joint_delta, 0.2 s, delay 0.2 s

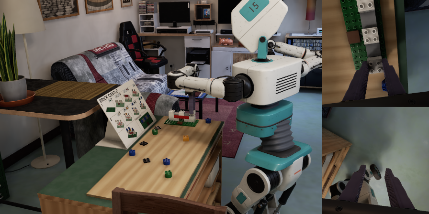R joints 134 92 -111 133 -75 108 -97, 280 -370 194, 0 0 -100, -63 -78 0, 44. L joints 90 15 -92 78 -90 88 94, 508 43 86, 0 0 -100, 51 -86 0, 30. Torso joints 332. Base. Camera -897 1406 803, 74 -59 -33, -64 -77 -4

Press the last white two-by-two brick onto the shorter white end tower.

R500500500500500500500500 L492499495499494492500470 B500500500
